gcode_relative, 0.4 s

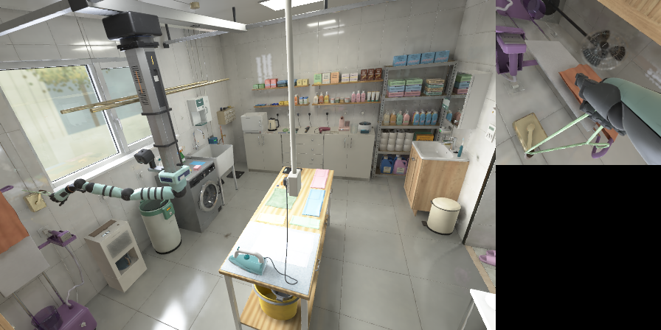R 770 427 1341, 99 -9 -9, 3 88 -46, 0, tips 55 100 78, 22 53 77, 5 53 77, -12 51 76, -29 49 68. Base. Camera -1203 1159 2083, 41 -82 -41, -91 -40 -11

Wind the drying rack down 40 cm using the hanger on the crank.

G91 G1 X0.2 Y-14.4 Z2.4 A-2.2 B2.2 C1.2 S0.0
